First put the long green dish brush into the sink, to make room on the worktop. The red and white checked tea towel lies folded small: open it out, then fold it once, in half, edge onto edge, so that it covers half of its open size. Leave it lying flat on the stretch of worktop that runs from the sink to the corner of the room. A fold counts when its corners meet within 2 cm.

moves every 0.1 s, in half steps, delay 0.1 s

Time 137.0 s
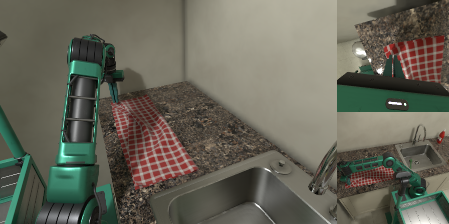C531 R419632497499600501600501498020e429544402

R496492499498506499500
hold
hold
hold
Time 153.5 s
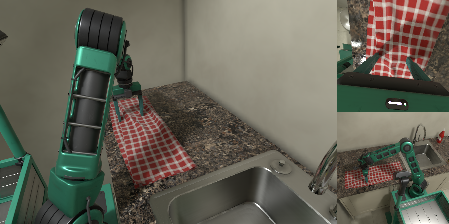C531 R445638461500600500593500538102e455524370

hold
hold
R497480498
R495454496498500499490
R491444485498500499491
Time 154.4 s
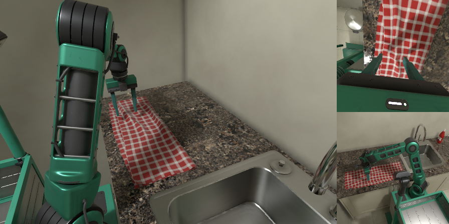C531 R442626453500600500593500538062e450519361

R479486443
R485490463
R493496487
hold
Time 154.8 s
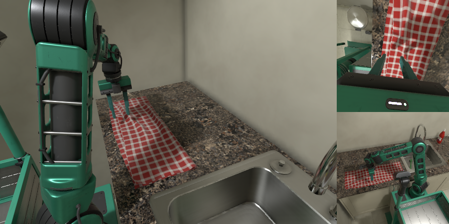C531 R439624444500600501593500538052e446515349

R497500500498500499500
hold
hold
hold
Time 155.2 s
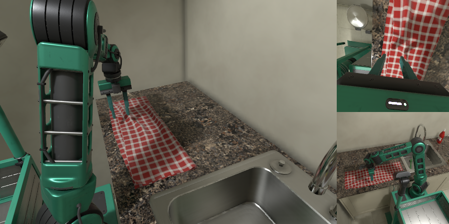C531 R439624444500600500593500538052e446515350

hold
R486504525500500500496
R476512550500500500492
R472518562
R472518559502500501496
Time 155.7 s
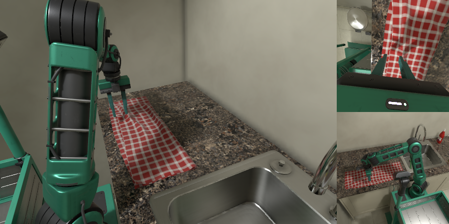C531 R436626451500600499593500538044e448517356

R473518560
R476516557
R481508534501500498500
R493502509
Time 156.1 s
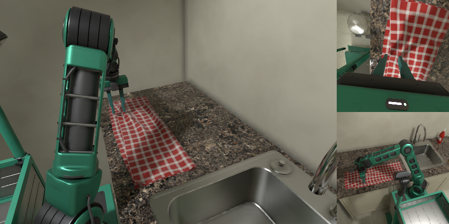C531 R431630463499600500593501538039e448523371

hold
hold
R497498500
hold
hold
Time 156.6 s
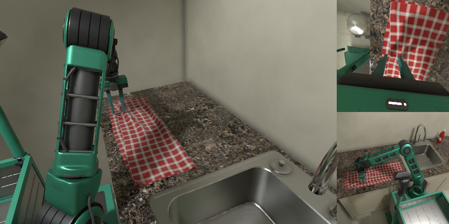C531 R431630464500600500593500538039e447524372

hold
R495522496498500506495
R495542494494500511500e552526528
R498542496
R497526498
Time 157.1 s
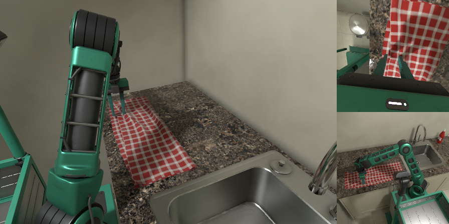C531 R430635463496600498593504537038e451526374

R496514499
hold
R500504500499500502493
hold
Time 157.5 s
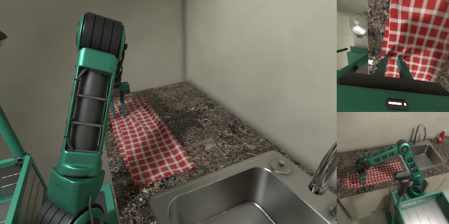C531 R430638463495600498593505537034e452527375

hold
hold
R500504500500500500490
R502504501500500500490
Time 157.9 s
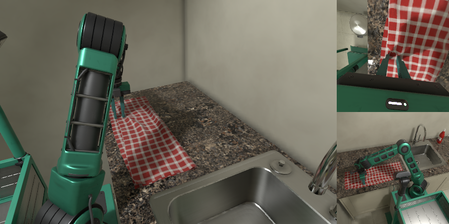C531 R430638463495600498593506537027e453527375

R504502501500500500493
R506504502
R508504503499500502492
R508504503
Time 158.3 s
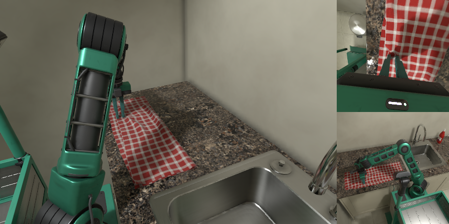C531 R432638464495600498593505537017e453527375

R506504502500500500495
R506504502
R506504502500500500500
R507504501
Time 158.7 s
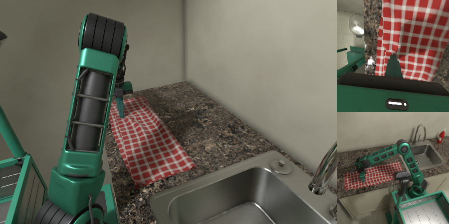C531 R433638464495600498593506537000e453527376

R504504501
hold
hold
R501480498500500500509
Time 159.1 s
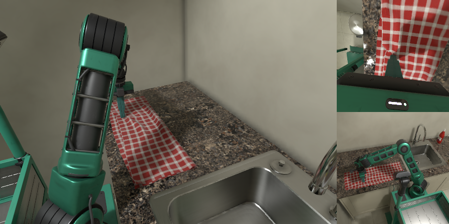C531 R434638465494600498593506538000e454527376

R501458493500500500519
R498456473501500498500
R500470452501500496514
R502484436502500494500
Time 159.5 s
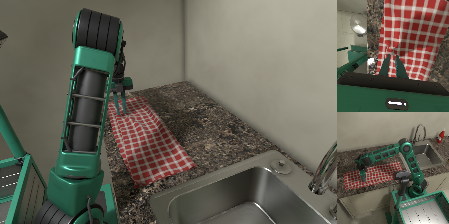C531 R435631461495600498593505538029e452524371

R498496430502500494511
R501500424501500496500
R498500430501500496500
R499498456
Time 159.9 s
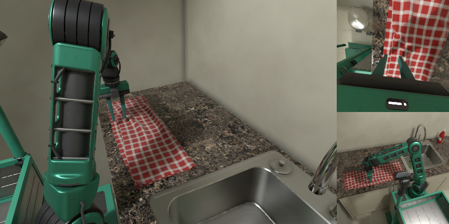C531 R435631446499600500593501538040e449517357

Re517504501
hold
R498500499
hold
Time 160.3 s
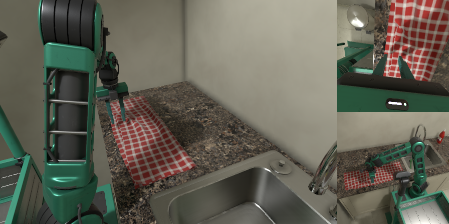C531 R435631442500600500593500538040e448515351

hold
hold
R491520498501500498500
R487540497502500497500
R490540497502500497500
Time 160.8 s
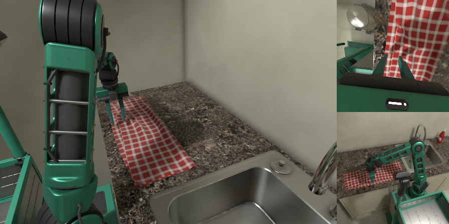C531 R434632442500600500593500538040e448516352

R494526498
R498512499
hold
R498504499500500500492
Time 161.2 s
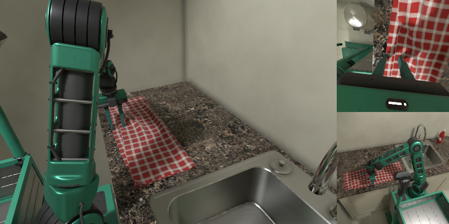C531 R433638442502600501593498538040e449517355

hold
R498504499500500497492
hold
hold
hold
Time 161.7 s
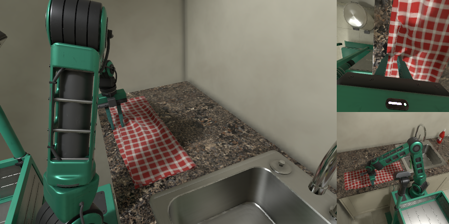C531 R433638442502600501593498538033e449517355

R498504499500500500494
R497504498
R494504498501500498500
R492504497
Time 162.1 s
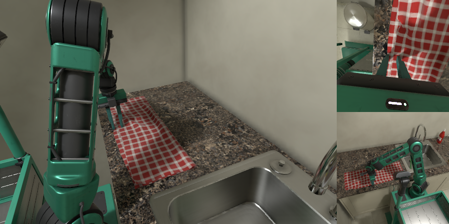C531 R433638442502600501593498538027e449517355

R492504497
R495504496
hold
R497504498
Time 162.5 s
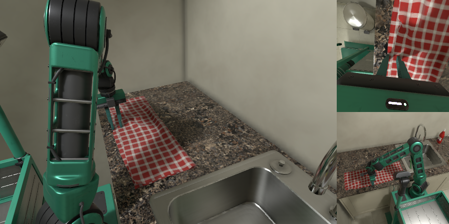C531 R432638441503600501593497538026e448517355

hold
R497504498500500500494
hold
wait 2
R497504498501500498494
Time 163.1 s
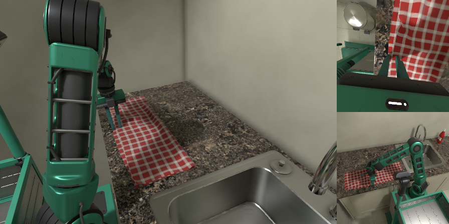C531 R432638441502600501593497538021e448517354

R495504496
R494504498500500497500
R492504497
R492504497
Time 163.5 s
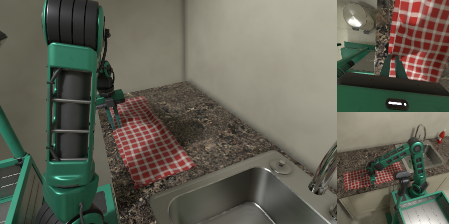C531 R431638441504600502593496538015e448516354

R495504496501500498500
R495490496500500500500
R495466496498500503500
R499446494498500506504
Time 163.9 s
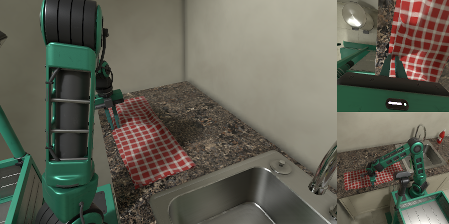C531 R431638440504600502593496538015e447516354

R505440484498500506500
R517450468499500504515
R528464451499500502500
R534474440500500500511
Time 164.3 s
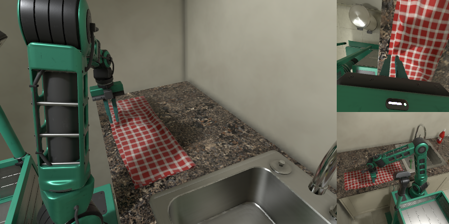C531 R432626437500600501593500538029e443513344

R536476437
R528482451
R511492476
R499498494497500500500
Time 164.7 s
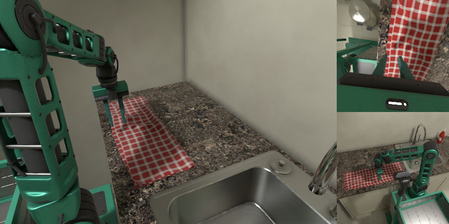C531 R440622425500600501593499538040e428510329

R497498498
hold
hold
hold
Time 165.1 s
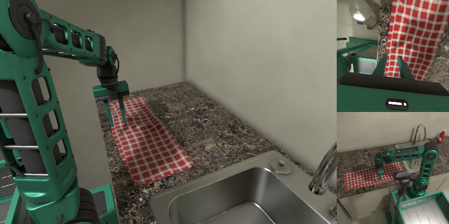C531 R440622424500600500593500538040e428510329

R519490462500496500508
R542482424502492501516
R548478408502490501500
R550480407500490500524
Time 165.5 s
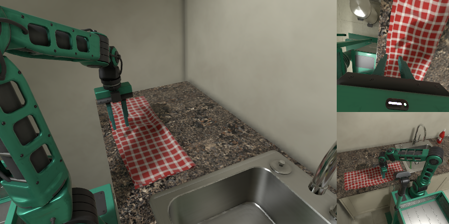C531 R446620414500600501591500541040e417510323

R548480408498492499500e445510485
R548480408498492499508
R551480408498490499500
R550480410498490499508
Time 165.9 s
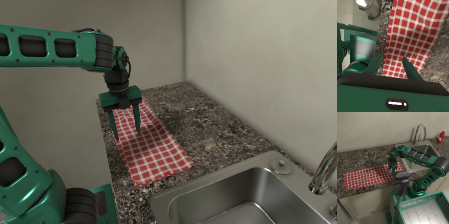C531 R458616394500600501588500548072e398514315

R550480410497492500500
R548482413497492500500
R529488444
hold
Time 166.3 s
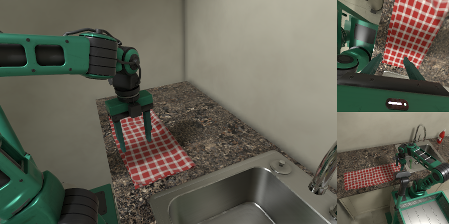C531 R468612375499600501585500553080e388517314

hold
hold
hold
hold
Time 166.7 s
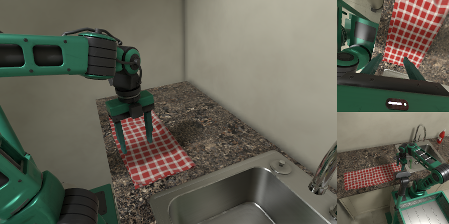C531 R468612375499600500585500553080e387517314

hold
hold
hold
hold
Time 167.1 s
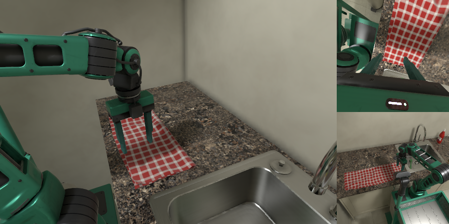C531 R468612375499600500585500553080e387517314

hold
hold
hold
hold
